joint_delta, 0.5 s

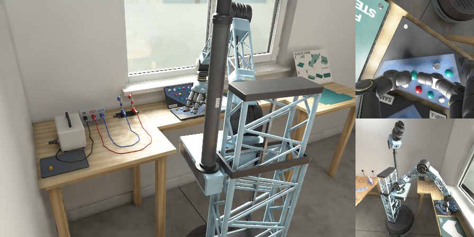R joints 18 38 13 102 -8 43 -129, 712 -87 35, -4 5 -100, -60 79 6, 8, tips 0 -18 158, 30 95 176, 0 13 160, -30 95 176. Torso joints 479. Base. Camera -785 579 773, 84 -29 -46, -31 -95 3

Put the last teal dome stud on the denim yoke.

R499511498501496488502492t500504497i500500500m500493496r500500500 B500500500
